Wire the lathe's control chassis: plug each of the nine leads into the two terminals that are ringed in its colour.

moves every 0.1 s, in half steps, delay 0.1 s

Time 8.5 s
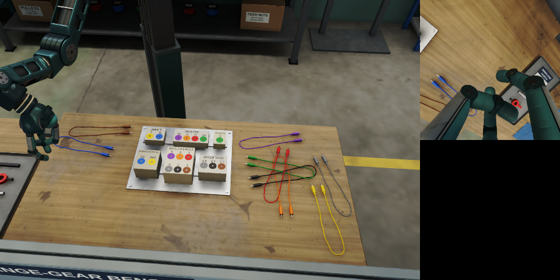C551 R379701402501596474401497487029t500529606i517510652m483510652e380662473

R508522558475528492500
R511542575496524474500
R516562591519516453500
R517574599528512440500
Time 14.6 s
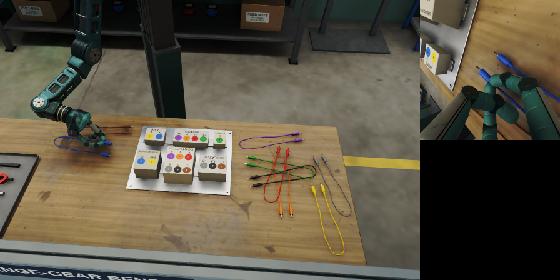C551 R398748450562577483426564521015t500529604i508504648m492505648e384693515

R502484498
R508470493500496504500
R527462484498484522500
R546460473493472541500
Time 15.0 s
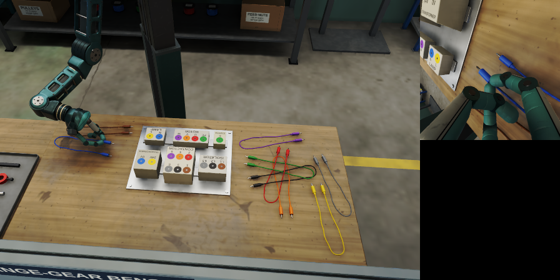C551 R398745449561577483425564520015t500529604i508504648m492505648e384693515

R554462468490462553500
R552468470486458557500
R546472473482458555500
R542474475478458554500
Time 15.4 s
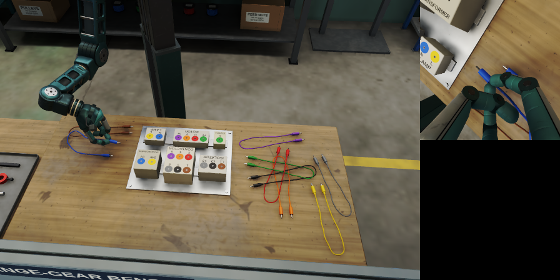C551 R408738444534593489406534495015t500529604i508504648m492505648e391693512

R540476475473458552500
R542478473470458552500
R542480475467456550500
R539482479465456548500
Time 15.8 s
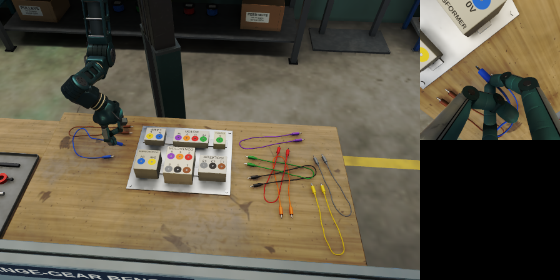C551 R415733438501597476407492463015t500529604i508504648m492505648e400693509

R535484486467454546500
R535484490467454548500
R535484488465454546500
R537484483463456543500
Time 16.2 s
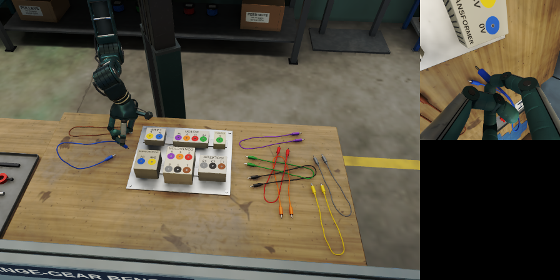C551 R423729433482585450433452443015t500529604i508504648m492505648e408694513

R541484479461456541500
R544484475457456541500
R550486471458460537500
R554490468464464531500
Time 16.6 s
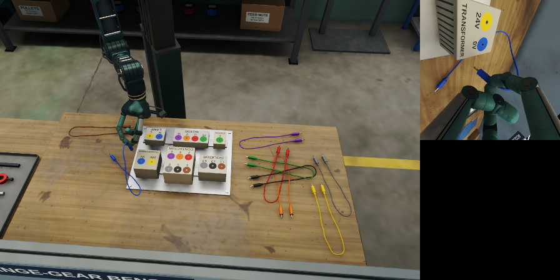C551 R432725428480559422472420446015t500529604i508504648m492505648e411696521

R537510477477478520500
R515528489
R502524498
hold
